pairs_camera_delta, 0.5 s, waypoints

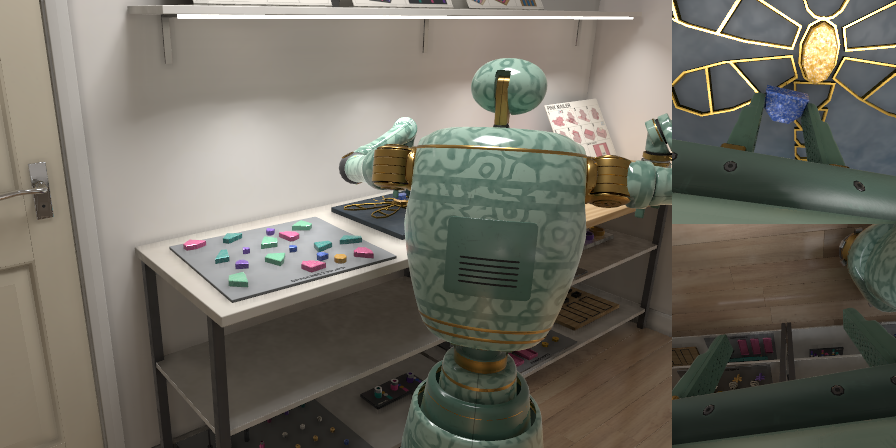R 838 -42 1631, 0 94 33, -70 23 -68, 110. L 221 -103 2034, -1 95 31, 89 -13 43, 38. Base. Camera 638, 0 -95 -32

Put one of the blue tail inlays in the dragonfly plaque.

R: position x=+0 y=+0 z=+0 rotation rx=+0.0 ry=+0.0 rz=+0.1 | L: position x=+32 y=+7 z=+17 rotation rx=+0.7 ry=-10.9 rz=-4.0 grip=-4
